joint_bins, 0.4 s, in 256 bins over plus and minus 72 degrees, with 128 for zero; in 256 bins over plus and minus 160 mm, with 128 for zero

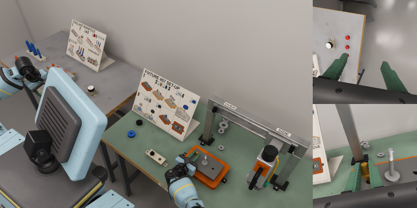R joints 70 47 -97 97 -30 -62 -66, 601 -283 88, 98 -10 -14, -10 -99 0, 17. L joints 98 88 -57 112 -88 106 -77, 356 502 352, 26 7 -96, -95 18 -24, 72. Torso joints 506. Base. Camera -133 -566 1248, 57 41 -71, 56 -83 -3

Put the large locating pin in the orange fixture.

126 128 128 126 125 129 130 0 128 128 128 128 128 128 128 167 128 128 128 128
